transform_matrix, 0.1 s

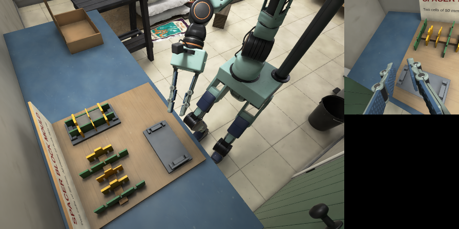R 524 8 288, 62 37 -69, 43 -90 -9, 28. Camera 799 233 798, -40 -36 -84, -72 69 5
matrix: 0.656 0.428 0.622 0.524 0.239 -0.899 0.367 0.008 0.716 -0.092 -0.692 0.288; gripper: 0.028

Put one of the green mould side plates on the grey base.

matrix: 0.700 0.305 0.646 0.566 0.172 -0.949 0.263 -0.015 0.693 -0.073 -0.717 0.257
